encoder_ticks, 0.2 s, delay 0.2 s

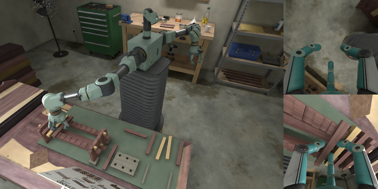R joints 106 76 85 60 -78 -90 61, -119 -796 161, -16 -1 -99, -97 -19 16, 37, tips 0 -27 147, 23 14 147, -23 13 146. L joints 101 60 -81 138 -124 113 -57, 385 238 274, 26 -5 -97, -14 -99 2, 59, tips 0 37 146, 33 -19 147, -33 -19 147. Torso joints 334. Base. Camera 600 -1051 969, -37 64 -67, 85 52 3
3258,2917,3015,2727,1156,1020,2747,37,0,-27,147,23,14,147,-23,13,146,3196,2726,1129,3613,643,3333,1404,59,0,37,146,33,-19,147,-33,-19,147,334,0,0,2048

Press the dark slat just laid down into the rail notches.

3328,2849,2929,3040,1373,996,2464,42,0,-29,147,25,15,147,-25,14,147,3196,2726,1129,3614,643,3333,1404,60,0,38,146,33,-19,147,-33,-19,147,334,0,0,2048
